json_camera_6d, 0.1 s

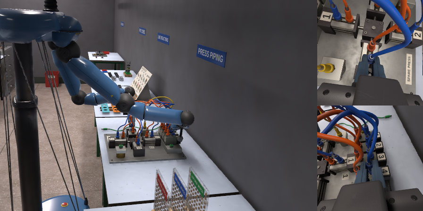R 90 129 1709, -24 28 93, 97 -1 25, 12. L -164 118 1848, 11 92 -38, -97 1 -26, 12. Base. Camera 1559, 7 -95 -29
{"right": {"position": [0.090, 0.129, 1.709], "rotation": [-0.084, -0.959, 0.270, 0.968, -0.014, 0.250], "gripper": 0.012}, "left": {"position": [-0.164, 0.118, 1.848], "rotation": [0.230, -0.396, -0.889, -0.967, 0.014, -0.256], "gripper": 0.012}, "base": [0.000, 0.000, 0.000]}

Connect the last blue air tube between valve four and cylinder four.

{"right": {"position": [0.091, 0.129, 1.709], "rotation": [-0.083, -0.959, 0.270, 0.968, -0.013, 0.250], "gripper": 0.000}, "left": {"position": [-0.165, 0.121, 1.849], "rotation": [0.233, -0.389, -0.891, -0.966, 0.011, -0.258], "gripper": 0.000}, "base": [0.000, 0.000, 0.000]}
